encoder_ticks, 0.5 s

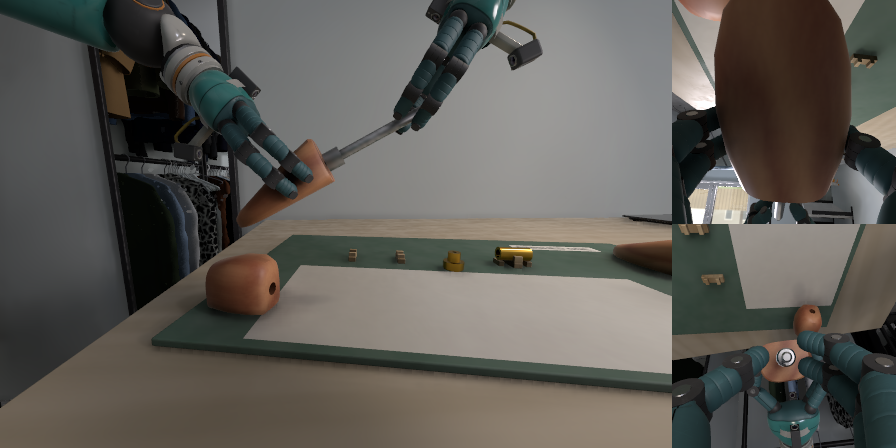R joints 150 75 -106 104 -40 61 50, 493 -85 215, -3 53 -85, -100 5 7, 21, tips 0 -20 145, 12 18 146, -12 18 147. L joints 128 76 -94 110 -42 44 39, 494 44 145, -2 -72 -70, 100 -3 0, 75, tips 0 47 145, 12 -46 146, -12 -43 146. Torso joints 346. Base. Head 0 10. Camera 183 0 144, 98 0 -18, 0 -100 0
3753,2906,842,3228,1597,2744,2615,21,0,-20,145,12,18,146,-12,18,147,3505,2912,975,3296,1572,2544,2491,75,0,47,145,12,-46,146,-12,-43,146,346,0,0,2048,2048,2163

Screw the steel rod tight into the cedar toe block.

3752,3064,853,3510,1199,2452,2361,21,0,-20,145,12,18,146,-12,18,147,3506,2913,976,3295,1573,2545,2491,60,0,1,131,12,-8,137,-12,-5,136,345,0,0,2048,2047,2163
